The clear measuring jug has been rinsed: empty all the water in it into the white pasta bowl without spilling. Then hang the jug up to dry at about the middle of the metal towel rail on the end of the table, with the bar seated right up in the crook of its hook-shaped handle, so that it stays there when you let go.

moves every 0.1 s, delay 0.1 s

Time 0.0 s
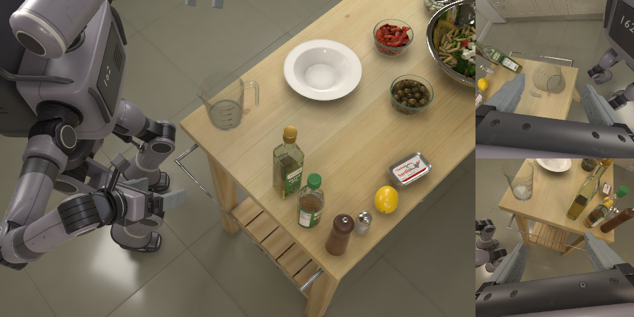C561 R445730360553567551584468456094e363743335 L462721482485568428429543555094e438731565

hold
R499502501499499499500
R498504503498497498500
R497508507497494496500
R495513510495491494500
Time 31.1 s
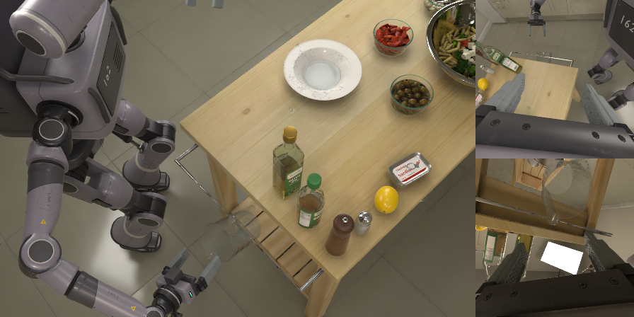C561 R457805347550533580416540536094e371758334 L462721482485568428429543555094e438731565

hold
hold
hold
hold
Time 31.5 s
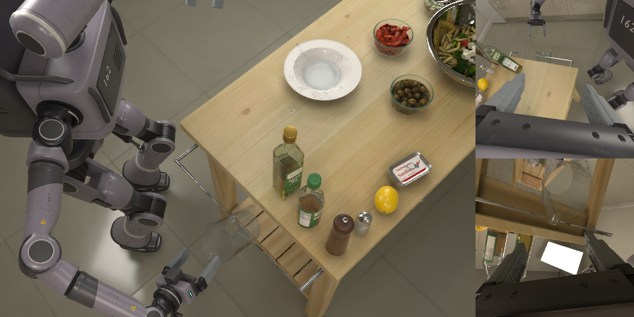C561 R457805347550533580416540536094e371758334 L462721482485568428429543555094e438731565

hold
hold
hold
hold
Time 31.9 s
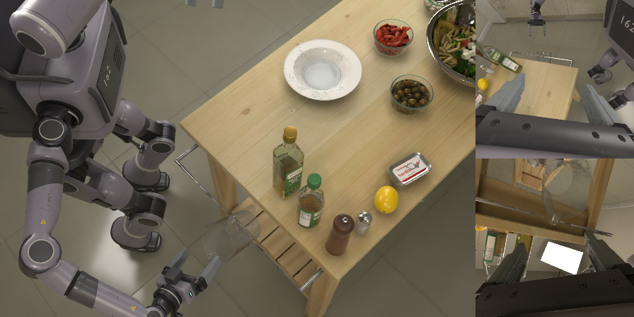C561 R457805347550533580416540536094e371758334 L462721482485568428429543555094e438731565

hold
hold
hold
hold
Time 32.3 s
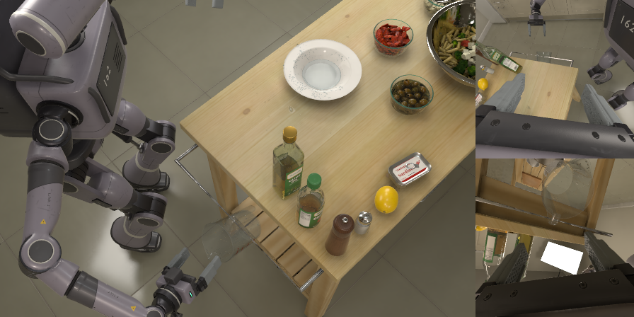C561 R457805347550533580416540536094e371758334 L462721482485568428429543555094e438731565

hold
hold
hold
hold
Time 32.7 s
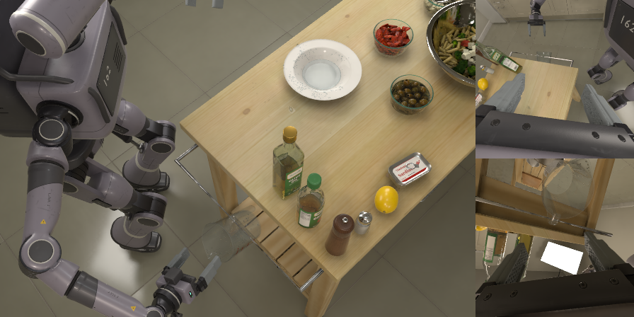C561 R457805347550533580416540536094e371758334 L462721482485568428429543555094e438731565

hold
hold
hold
hold
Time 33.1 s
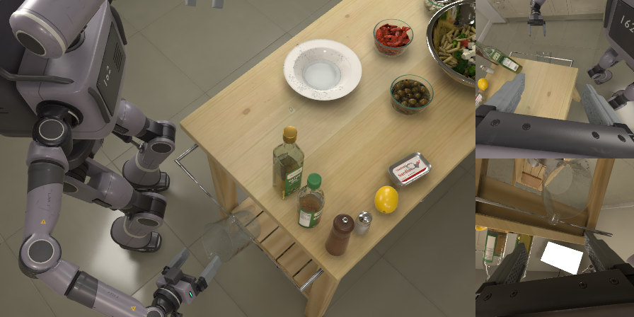C561 R457805347550533580416540536094e371758334 L462721482485568428429543555094e438731565

hold
hold
hold
hold
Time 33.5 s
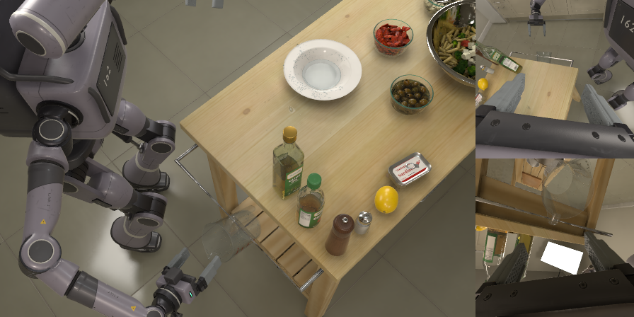C561 R457805347550533580416540536094e371758334 L462721482485568428429543555094e438731565

hold
hold
hold
hold
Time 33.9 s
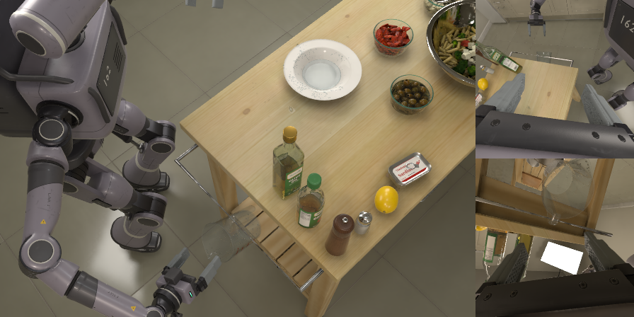C561 R457805347550533580416540536094e371758334 L462721482485568428429543555094e438731565

done
